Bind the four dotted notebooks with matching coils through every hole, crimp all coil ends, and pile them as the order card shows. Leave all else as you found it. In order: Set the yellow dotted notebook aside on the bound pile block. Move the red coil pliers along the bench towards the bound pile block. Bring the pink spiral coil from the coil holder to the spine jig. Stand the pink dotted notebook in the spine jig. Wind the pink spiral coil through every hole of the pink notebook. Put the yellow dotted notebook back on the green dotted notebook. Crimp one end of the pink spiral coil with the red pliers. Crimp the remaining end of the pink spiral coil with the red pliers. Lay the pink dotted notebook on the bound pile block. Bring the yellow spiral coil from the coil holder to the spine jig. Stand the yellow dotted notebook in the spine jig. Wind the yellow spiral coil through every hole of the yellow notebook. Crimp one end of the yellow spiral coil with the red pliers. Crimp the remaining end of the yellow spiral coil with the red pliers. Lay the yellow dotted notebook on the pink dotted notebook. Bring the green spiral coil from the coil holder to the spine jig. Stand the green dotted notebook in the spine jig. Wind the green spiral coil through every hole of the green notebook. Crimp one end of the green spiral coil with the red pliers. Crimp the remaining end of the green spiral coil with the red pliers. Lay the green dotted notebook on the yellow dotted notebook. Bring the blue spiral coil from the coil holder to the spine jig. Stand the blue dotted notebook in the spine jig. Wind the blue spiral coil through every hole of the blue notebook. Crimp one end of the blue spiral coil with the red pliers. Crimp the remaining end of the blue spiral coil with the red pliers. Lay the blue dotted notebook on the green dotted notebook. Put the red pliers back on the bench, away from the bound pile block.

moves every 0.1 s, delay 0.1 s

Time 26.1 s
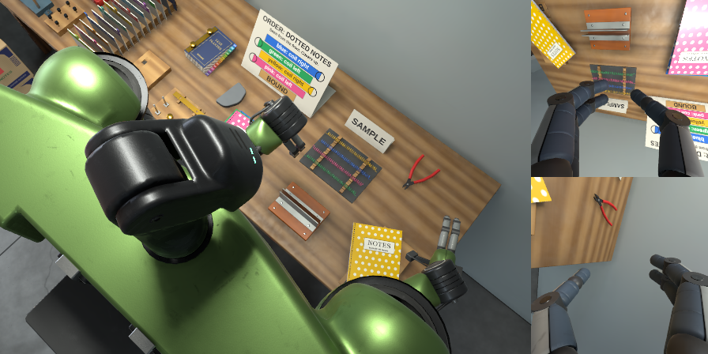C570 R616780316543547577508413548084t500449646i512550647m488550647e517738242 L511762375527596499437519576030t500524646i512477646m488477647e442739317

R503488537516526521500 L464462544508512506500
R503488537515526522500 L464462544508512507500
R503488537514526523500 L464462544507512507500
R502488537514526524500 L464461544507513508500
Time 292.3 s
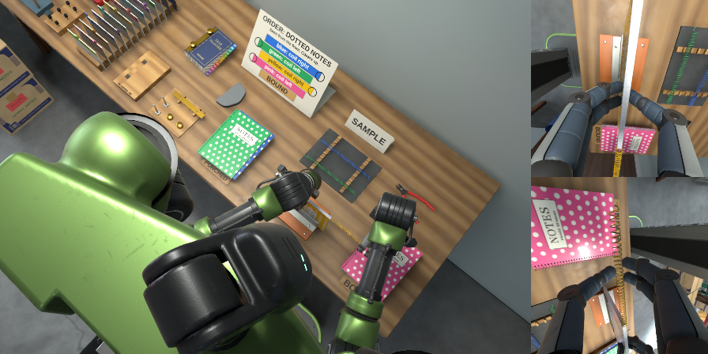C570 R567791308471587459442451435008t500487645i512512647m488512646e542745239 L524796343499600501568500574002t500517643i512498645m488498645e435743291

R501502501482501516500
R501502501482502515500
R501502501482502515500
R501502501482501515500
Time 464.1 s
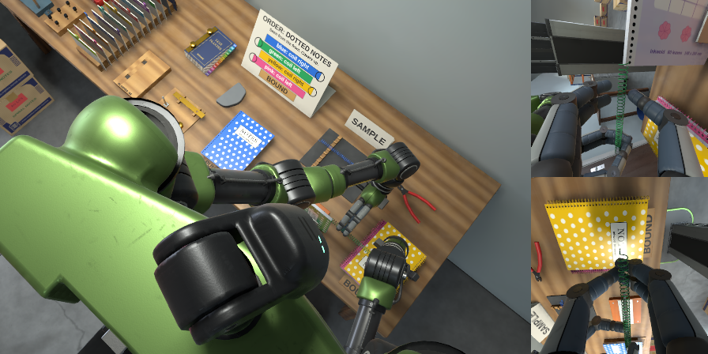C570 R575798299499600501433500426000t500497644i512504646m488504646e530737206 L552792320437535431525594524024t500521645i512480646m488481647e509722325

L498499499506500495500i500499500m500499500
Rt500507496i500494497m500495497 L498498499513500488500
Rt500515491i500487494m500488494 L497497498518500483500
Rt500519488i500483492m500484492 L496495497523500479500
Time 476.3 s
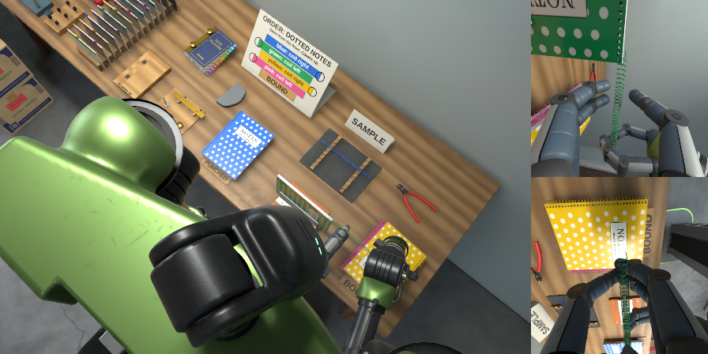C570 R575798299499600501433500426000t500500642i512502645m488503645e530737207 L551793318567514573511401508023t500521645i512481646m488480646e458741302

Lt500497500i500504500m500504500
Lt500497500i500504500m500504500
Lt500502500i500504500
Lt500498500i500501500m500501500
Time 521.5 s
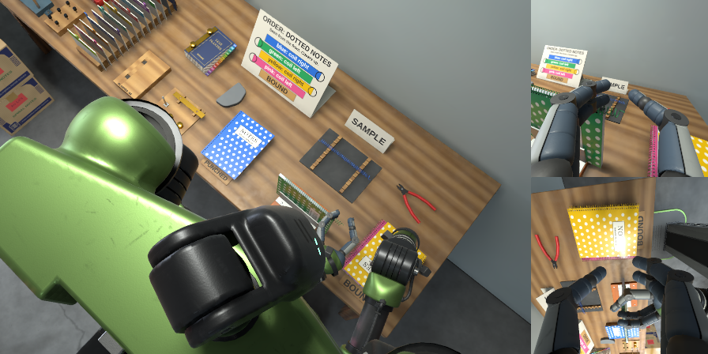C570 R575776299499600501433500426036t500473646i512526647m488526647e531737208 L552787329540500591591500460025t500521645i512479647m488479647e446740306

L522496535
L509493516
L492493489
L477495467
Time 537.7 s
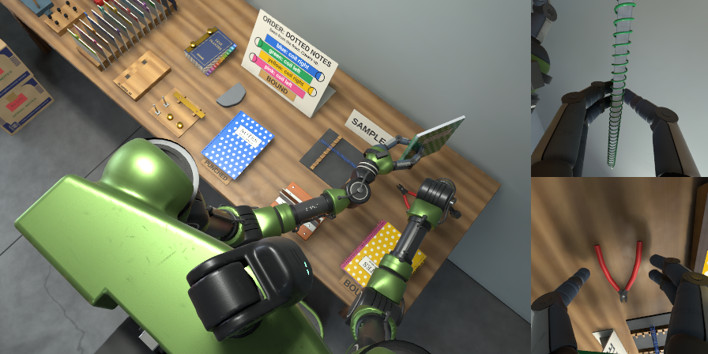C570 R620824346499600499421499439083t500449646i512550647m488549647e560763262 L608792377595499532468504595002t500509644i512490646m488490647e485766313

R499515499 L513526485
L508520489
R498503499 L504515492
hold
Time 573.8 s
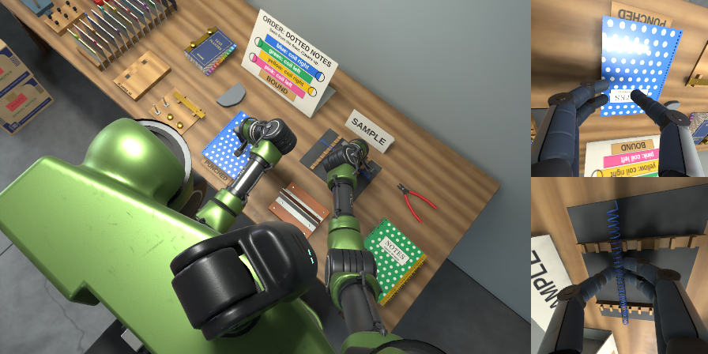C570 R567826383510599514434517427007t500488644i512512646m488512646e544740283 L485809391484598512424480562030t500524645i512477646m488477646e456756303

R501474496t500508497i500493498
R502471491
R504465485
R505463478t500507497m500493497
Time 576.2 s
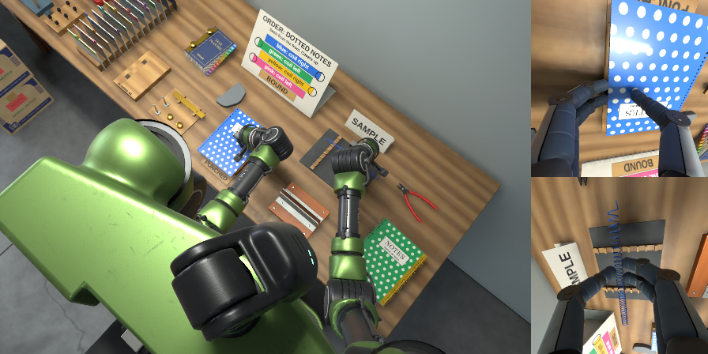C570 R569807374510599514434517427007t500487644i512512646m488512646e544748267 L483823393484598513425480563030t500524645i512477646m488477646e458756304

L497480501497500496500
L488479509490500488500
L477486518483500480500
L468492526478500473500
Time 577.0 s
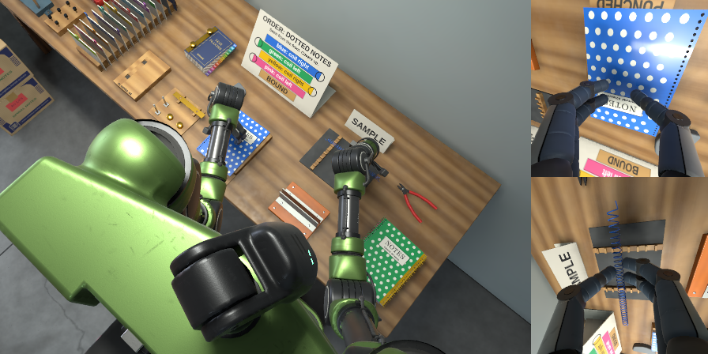C570 R569807374510599514434517427007t500487644i512512646m488512646e544748267 L469817405530592475429539559030t500524645i512477646m488477646e458754323

L463496530476500470500
L469496524480500474500
L476496518484500480500
L486497509490500488500
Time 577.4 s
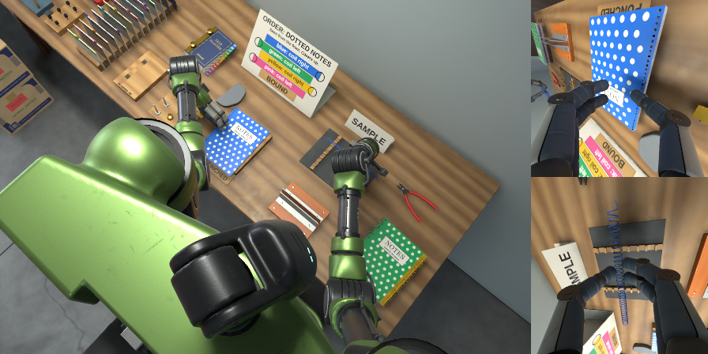C570 R569807374510599514434517427007t500487644i512512646m488512646e544748267 L458816414556569454447573544030t500524645i512477646m488477646e450744348

hold
hold
hold
hold
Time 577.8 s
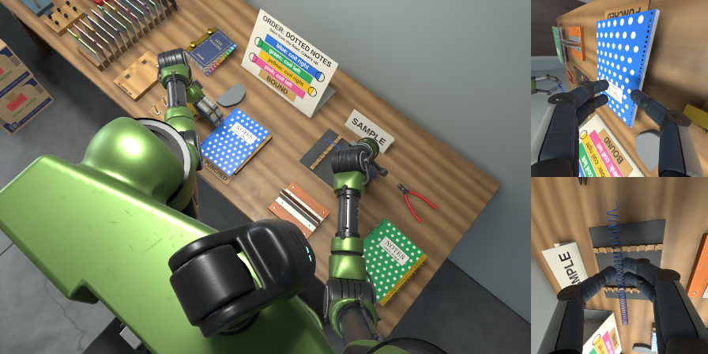C570 R569807374510599514434517427007t500487644i512512646m488512646e544748267 L457815415559564451451577541030t500524645i512477646m488477646e447741353

hold
hold
L499511499
L500522499
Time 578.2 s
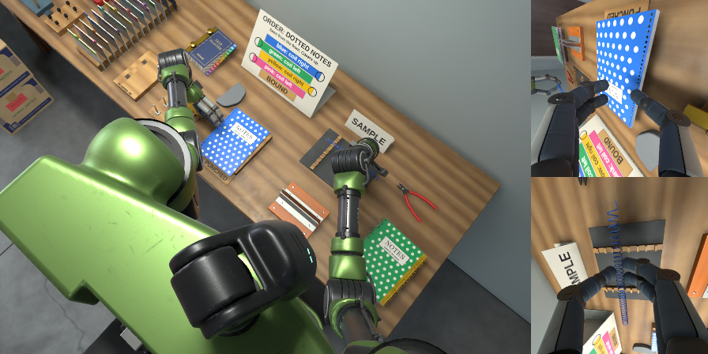C570 R569807374510599514434517427007t500487644i512512646m488512646e544748267 L457816415559564451451577541030t500524645i512477646m488477646e447741354

L502528497
L505525495
L509517491501501501500
L512509488
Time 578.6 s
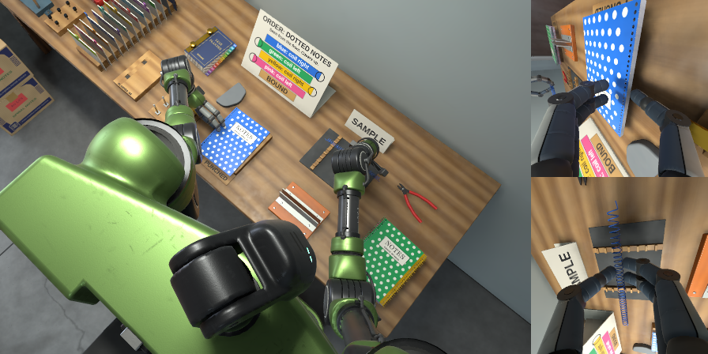C570 R569807374510599514434517427007t500487644i512512646m488512646e544748267 L458825414559564451451577541030t500524645i512477646m488477646e447738357

L511503489
hold
hold
Lt500496500i500504500m500504500
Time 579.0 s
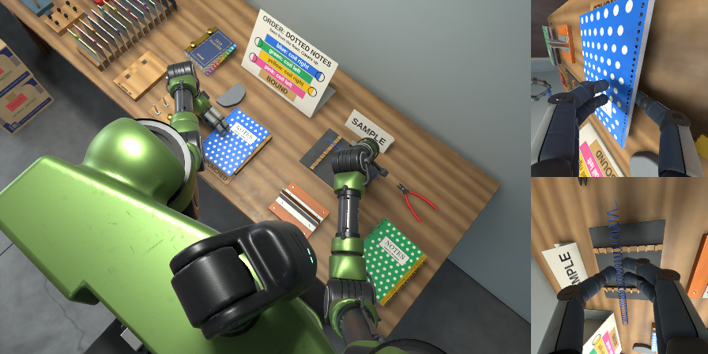C570 R569807374510599514434517427007t500487644i512512646m488512646e544748267 L461826412558565451450576542030t500524645i512477646m488477646e449741353

Li500505500m500505500
Lt500496500
Lt500501500i500505500m500505500
Li500505500m500505500
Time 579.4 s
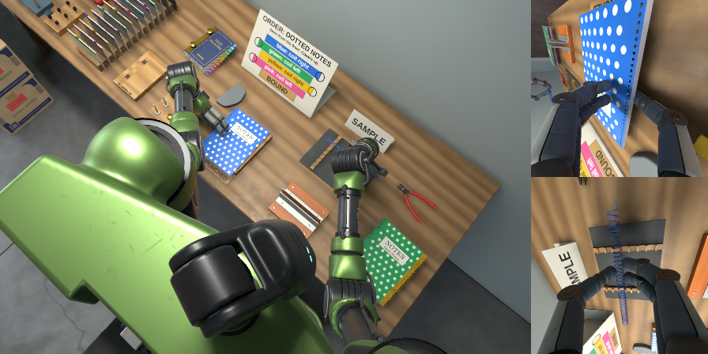C570 R569807374510599514434517427007t500487644i512512646m488512646e544748267 L461826412558565451451576542022t500521645i512482646m488482647e449741353

Li500505500m500505500
Li500505500m500505500
Li500505500m500505500
Li500505500m500505500
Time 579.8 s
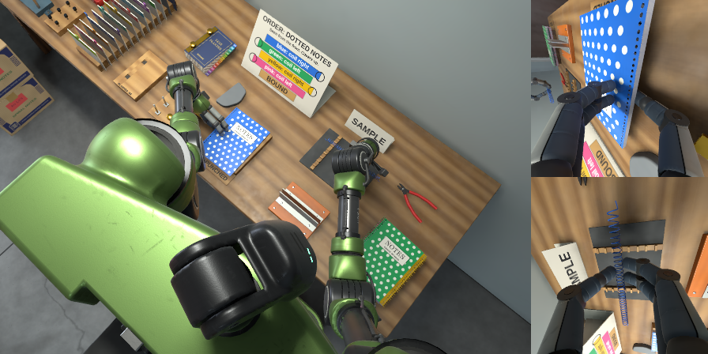C570 R569807374510599514434517427007t500487644i512512646m488512646e544748267 L461826412558565451451576542018t500523645i512488647m488488647e449741353

Li500505500m500505500
Rt500506498i500493497m500493497 Li500501500m500501500
Lt500494498i500504498m500504498
hold
Lt500492498i500505498m500505498
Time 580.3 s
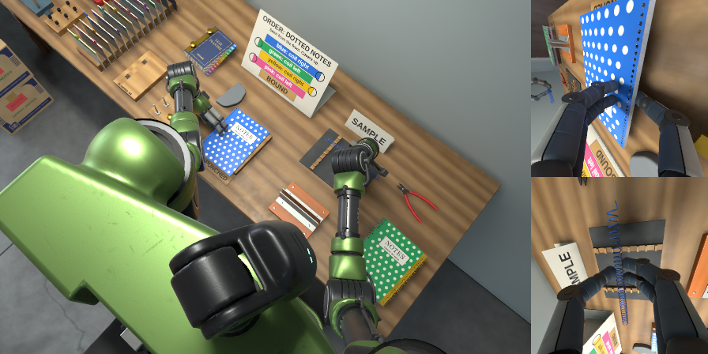C570 R569807374510599514434517427007t500487645i512511646m488512646e544748267 L461826412558565451451576542015t500522645i512490647m488490647e449741354

Li500506498m500506498
Lt500492498
Li500507497m500508497
Lt500491498i500508497
hold
L501494498t500490496i500509496m500510496
L502483497501499500500
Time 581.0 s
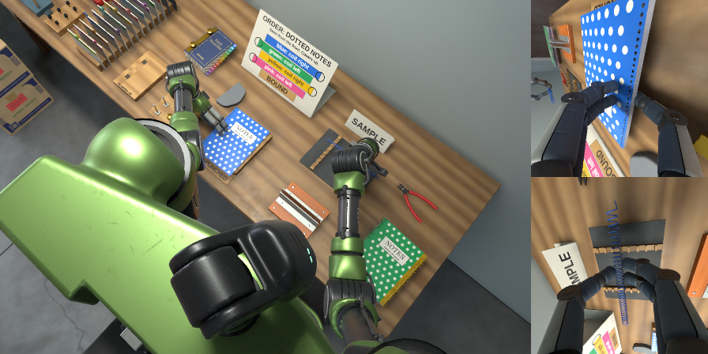C570 R569807374510599514434517427007t500487645i512511646m488512646e544748267 L461826412559564451451577541014t500520645i512490646m488490647e449741354

L505472494t500488496i500511496m500511496
L508464491
L511462488t500489496i500510496m500510495
L514462486t500488496m500510496
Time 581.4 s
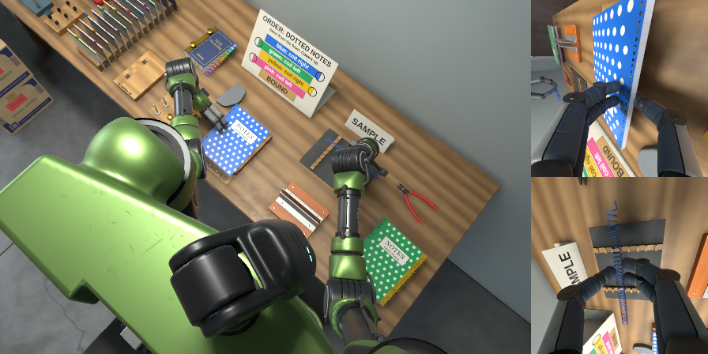C570 R569807374510599514434517427007t500487645i512511646m488512646e544748267 L462817410559565452450576542006t500517644i512494645m488494645e451745346

L514459487t500487495i500510496m500510496
L511454490
L507452493t500487495i500511495m500511495
L503456496t500487495i500513494m500513494
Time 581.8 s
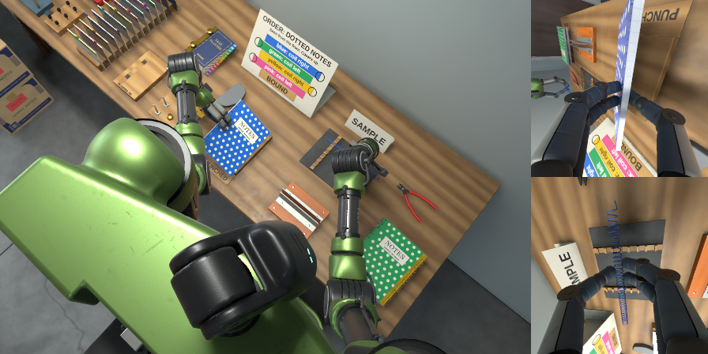C570 R569807374510599514434517427007t500487645i512511646m488512646e544748267 L466803407559565452450576542003t500514643i512494646m488494646e452748340

L501467497t500487495i500514493m500514493
L500481498t500487495i500515493m500516492
L500491499t500486495i500516492
L500497499t500485494
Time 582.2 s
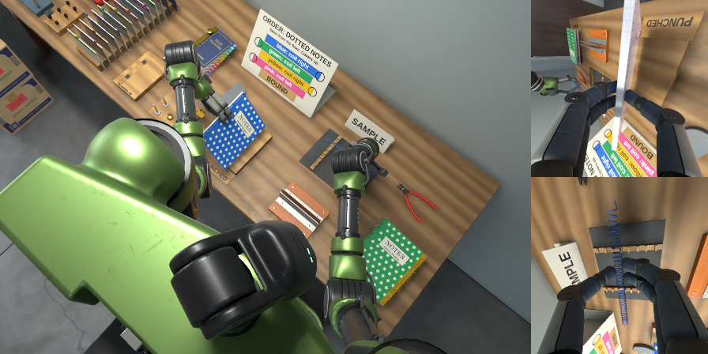C570 R569807374510599514434517427007t500487645i512511646m488512646e544748267 L467793406559565452450576542003t500514643i512494646m488494646e453748340

Lt500484493i500517491m500517491
hold
R500498498 L500498499
R500494498e500495501 L500494499e500494502
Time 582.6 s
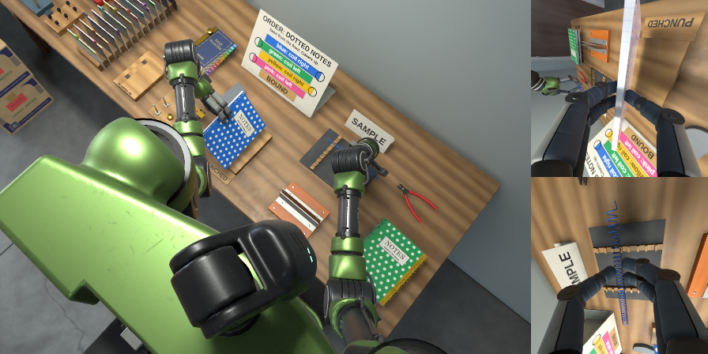C570 R569807374510599514434517427007t500487645i512511646m488512646e544748267 L467793406559565452450576542002t500514643i512494646m488495646e453748340

R500486498e500486501 L500485498e500486502
R500476499e500478501 L500476498e500477502
R500469499e500473501 L500469498i500518490m500518490e500473502
R500467498e500472501 L500467498e500472502
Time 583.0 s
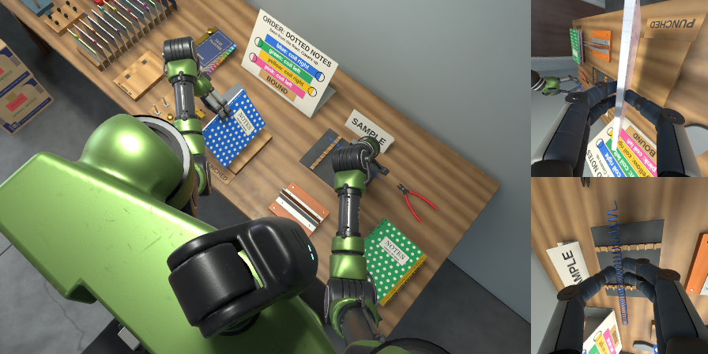C570 R569802374510599514434517427007t500487645i512511646m488512646e544743267 L467788406559565452450576542002t500514643i512494646m488495646e453743340

R500470498e500472501 L500469499e500472502
R500477498t500508498i500494498e500472501 L500475499e500472502
R500486499e500480502 Le500480502
R500494499
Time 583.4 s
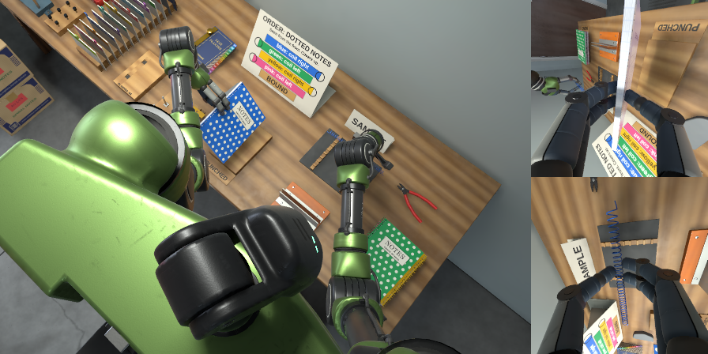C570 R569793374510599514434517427007t500487645i512511646m488512646e544734267 L467779406559565452450576542002t500514643i512495646m488495646e452734340

hold
Rt500506497i500495498m500495498
Ri500496498
Rt500505498i500496499m500496499
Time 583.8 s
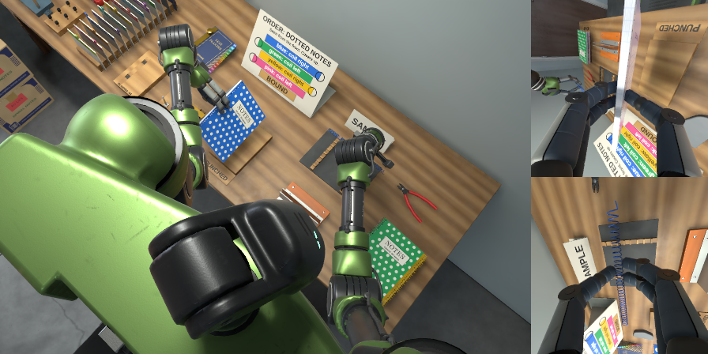C570 R569792374510599514434517427008t500487645i512512646m488512646e544734267 L467778407559565452450576542002t500514643i512495646m488495646e452733340

hold
R501499490502500498500t500507497i500495498m500494498 L506498493503502501500
R501499475506499494500 L517498484510505503500
R501499456510499490500i500494498 L529497471518510505500
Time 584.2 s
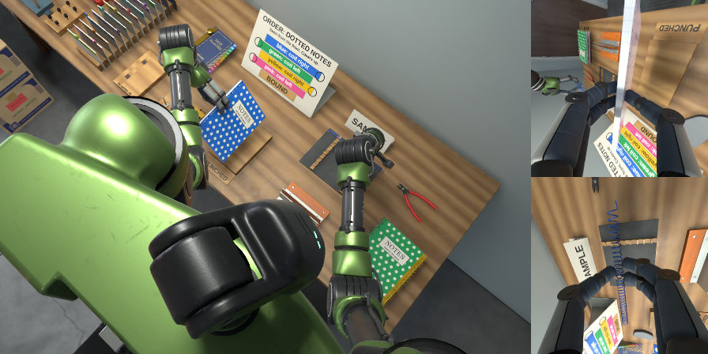C570 R569792373511598515434518427008t500487645i512512646m488512646e543735264 L468778406558566452450575543002t500514643i512495646m488495646e454734337

R502499439514499486500t500506498 L538496459526514507500
R502499428517499484500 L542495451530516507500
R503499424518499483500 L542495448532517508500
R502499424518498483500 L539495448532518507500t500485494m500519489
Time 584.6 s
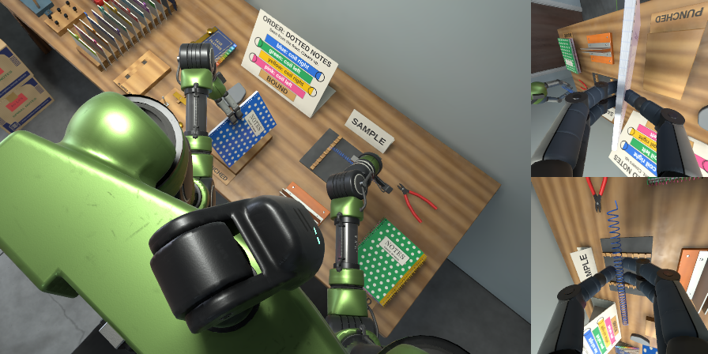C570 R570792354526592530439539431008t500487645i512512646m488512646e541741235 L480778394545582466454555570002t500514643i512495646m488495646e458740312

R502500426518498482500 L535496449532518507500
R501501427517498482500 L532497449531519507500
R501501427517498482500 L529498448531519507500
R501500426518498483500 L526499448531519507500
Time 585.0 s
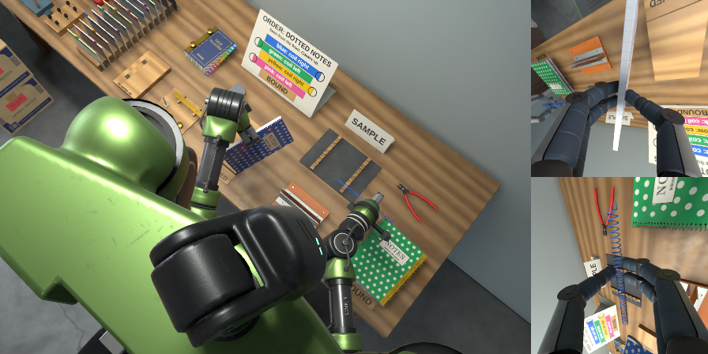C570 R571792330542577547450563441008t500487645i512512646m488512646e541737206 L492777377532594490468520592002t500514643i512495646m488495646e449738284

R502500426518498483500 L523500447531520506500
R501500433517498484500 L520501449530520505500
R501500447514498487500 L517503452527520504500
R500500461511499490500i500495498 L515505457525519503500
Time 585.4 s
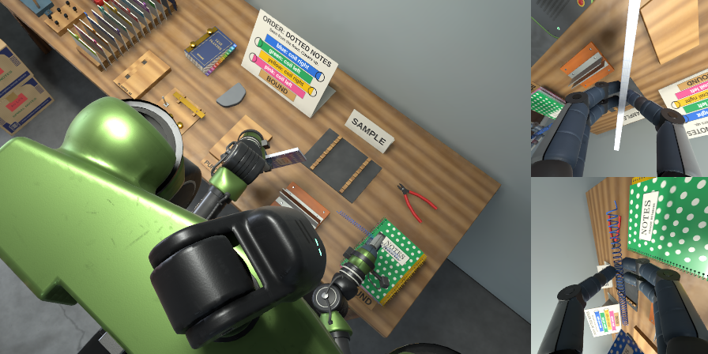C570 R573791306554558562465582454008t500487645i512512646m488512646e546730189 L499778361524595518489484598002t500515643i512495645m488495645e423729274

R501500477507499494500 L513506461523519503500
R501500489503500496500 L512507464522518502500
L511507466521518502500
R500500500 L510508465521519501500
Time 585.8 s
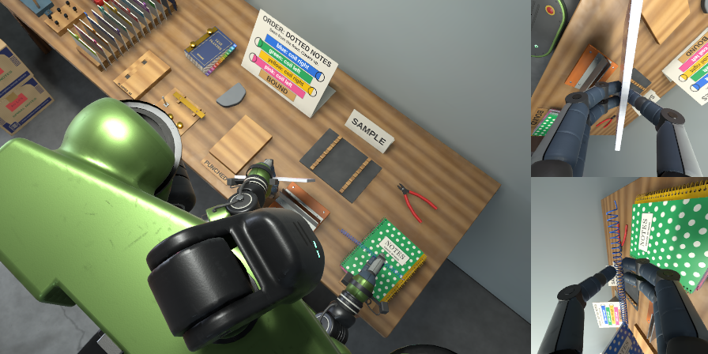C570 R573791298557549567472587460008t500487645i512512646m488512646e549729186 L503780348526589538511459590002t500515644i512495645m488496645e403723294

L510509465522520500500
L509511464522520499500t500483493m500517491
L509513464522521498500
L509514465521521498500
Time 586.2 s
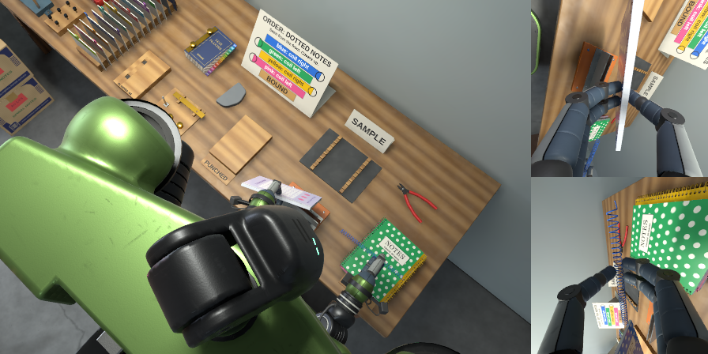C570 R573791298557548566472587460008t500487645i512512646m488512646e549729186 L507783337536578552529438573003t500515644i512496645m488496645e406723325

L507515469519520497500
L506512474515517497500
L503508483509511498500
hold
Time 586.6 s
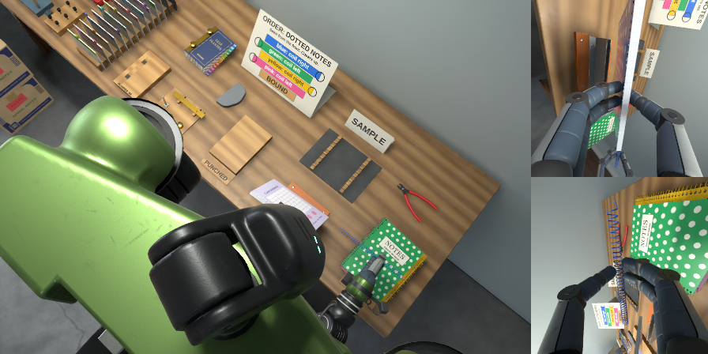C570 R573791299557549566472587460008t500487645i512512646m488512646e549729186 L510787327551564557541423550003t500516644i512496645m488496645e421725341

hold
hold
hold
hold
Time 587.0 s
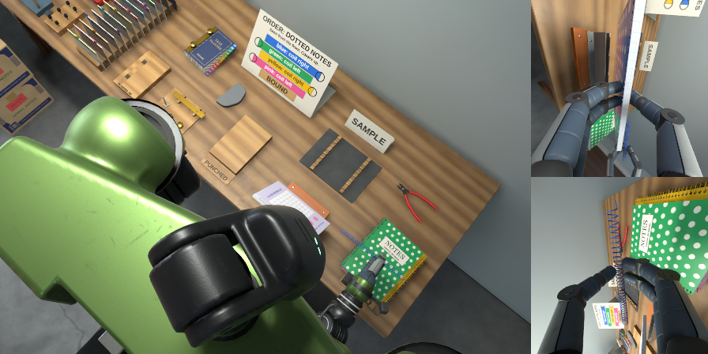C570 R573791299557549566472587460008t500487645i512512646m488512646e549729186 L510788326552563557542422547003t500516644i512496645m488496645e422725341

hold
L500499500501500500500
hold
R500500500
R500501500
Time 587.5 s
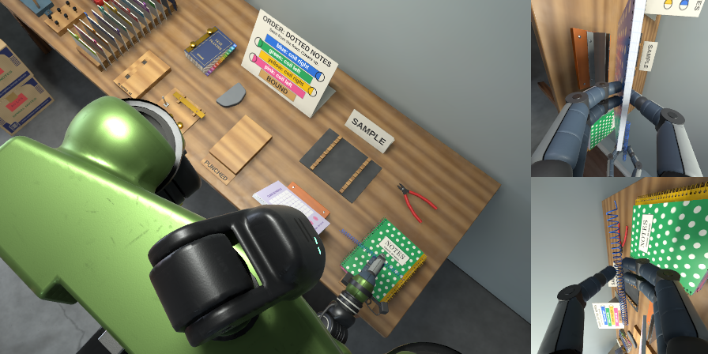C570 R573791299557549566472587460008t500487645i512512646m488512646e549729186 L510788326552563558542422547003t500516644i512496645m488496645e422725341

hold
hold
hold
L497507502504501497500
L495513504507502494500
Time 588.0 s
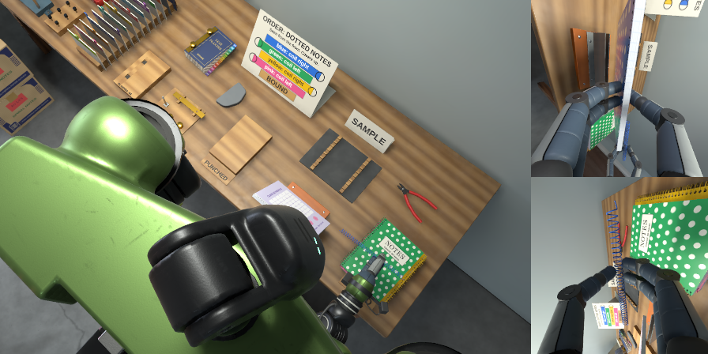C570 R573791299557549566472587460008t500487645i512512646m488512646e549729186 L510788326552563558542422547003t500516644i512496645m488496645e423726342

L495517505507502494500
L498515504t500481492i500516492m500516492
L500509503497500502500
L501504502492500508500
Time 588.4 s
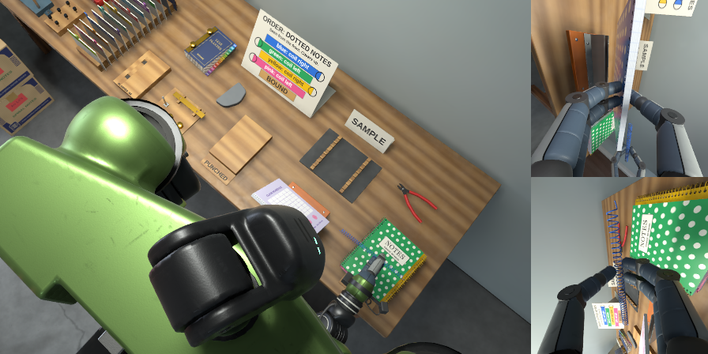C570 R573791299557549566472587460008t500487645i512512646m488512646e549729186 L509793328557556561538417541003t500516644i512496645m488496645e426727341

L504496505488500511500
L507491508486500513500
L511487512485500513500
L512486513485500513500
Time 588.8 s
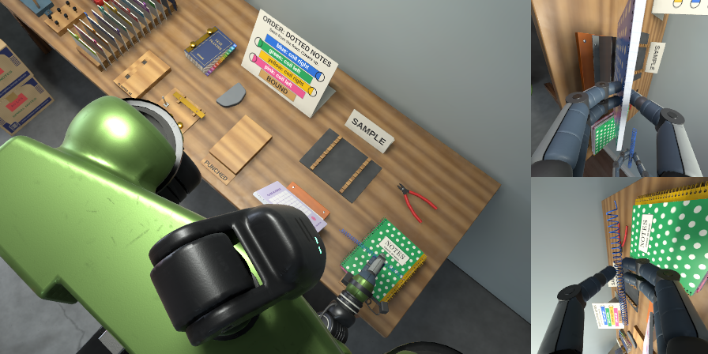C570 R573791299557549566472587460008t500487645i512512646m488512646e549729186 L510793329548571552548429552003t500516644i512496645m488496645e410724331

L513487514486500512500
L514488515486500512500
L516490517485500513500
L518492519484501513500
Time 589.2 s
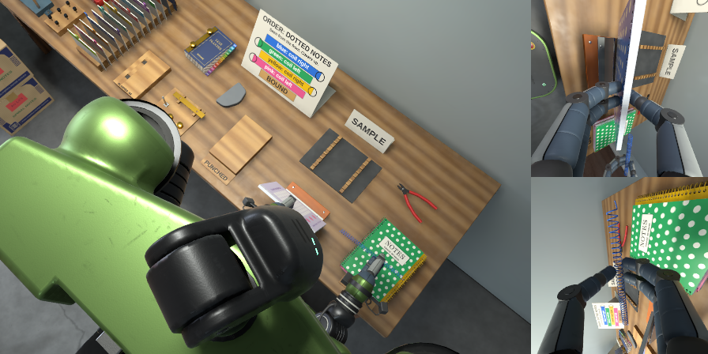C570 R573791298557548566472587460008t500487645i512512646m488512646e549729186 L514789334535585539557447563003t500516644i512496645m488496645e403724305

L520496521484501513500
L521501522485501513500
L519506520483500515500
L516511516481501517500
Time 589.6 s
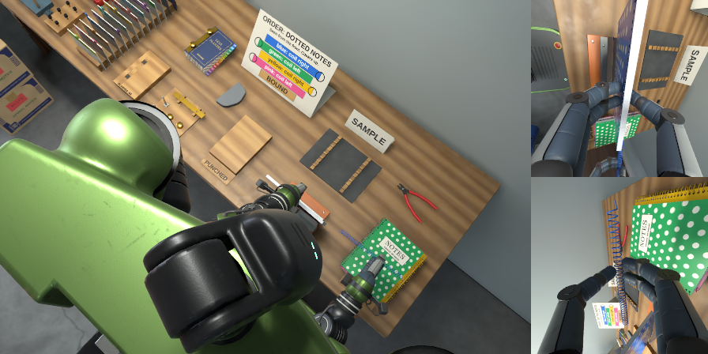C570 R573791298557548566472587460008t500487645i512512646m488512646e549729186 L519786340522595523564468570002t500516644i512497644m488497644e416730290

L512512512480501518500t500480491i500514493m500514493
L508512507482501516500
L503509503488501512500
hold
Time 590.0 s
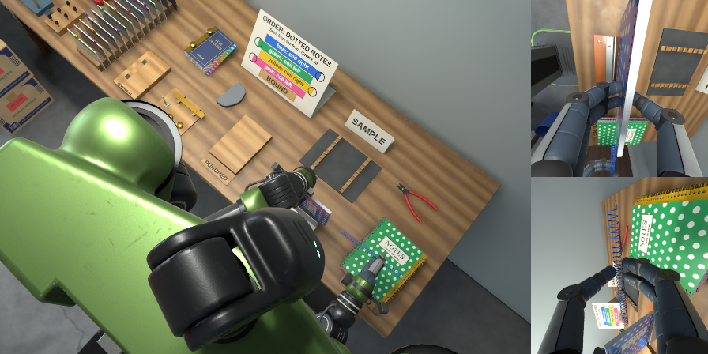C570 R573791299557549566472587460008t500487645i512512646m488512646e549729186 L523788344505600503567494574002t500516644i512497644m488497644e433737291

hold
hold
hold
hold
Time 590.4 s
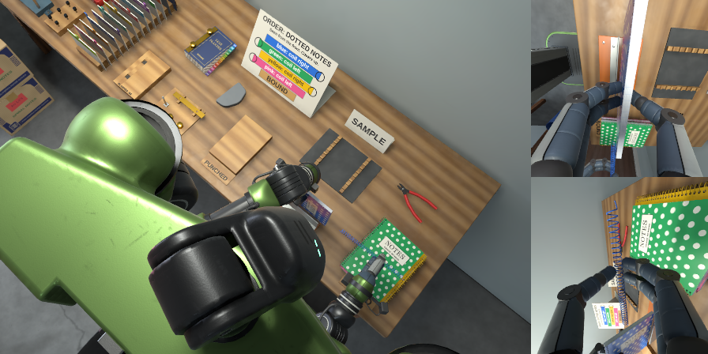C570 R573791298557548566472587460008t500487645i512512646m488512646e549729186 L523788344502600501568498573002t500516644i512497644m488497644e434737291

R497499504 L497495497
R495499507500501501500 L496484496500500500500
R494499507 L491480491505499495500
R496499504 L486482485512499489500
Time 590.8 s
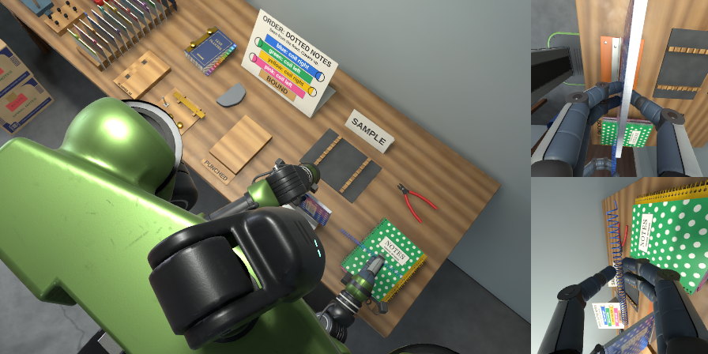C570 R572791300557549566471587461008t500487645i512512646m488512646e551730188 L523785343502600501568498573002t500516644i512496645m488497645e432737291

L480494479519499484500
L478503477522499481500
L479510477522500480500
L481512479521501481500
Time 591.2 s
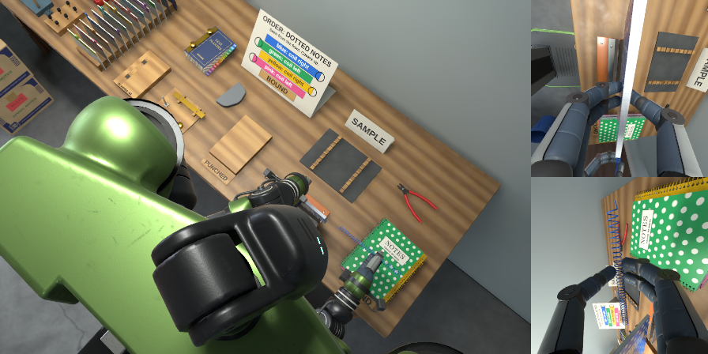C570 R571791300557549566471587461008t500487645i512512646m488512646e551730188 L517783338519596521564472572002t500516644i512496645m488497645e409727294

L484512481520501482500
L487511484519500483500
L489509485517500483500
L490507486516500484500
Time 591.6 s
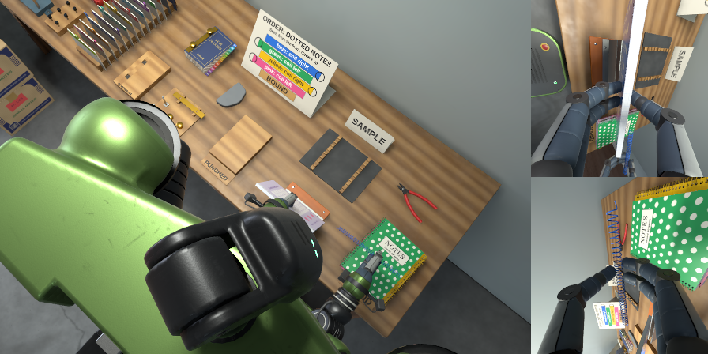C570 R571791300557549566471587461008t500487645i512512646m488512646e551730188 L511788332536583542556445562002t500516644i512496645m488497645e403722320

L490507486516500485500
L491506486514500486500
L493505490510500490500
L496502494
